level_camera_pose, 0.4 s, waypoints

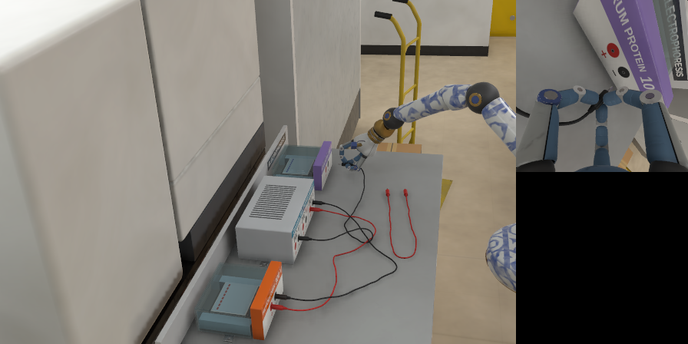R 239 1062 2033, -63 75 19, -11 -33 94, 9, tips 0 -14 132, 9 5 131, -12 6 132. Base. Camera 1109, -3 47 88, 100 7 0
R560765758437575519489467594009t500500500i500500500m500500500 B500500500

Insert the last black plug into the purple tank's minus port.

R556766759435574518488467593000t500507496i501501501m507493493
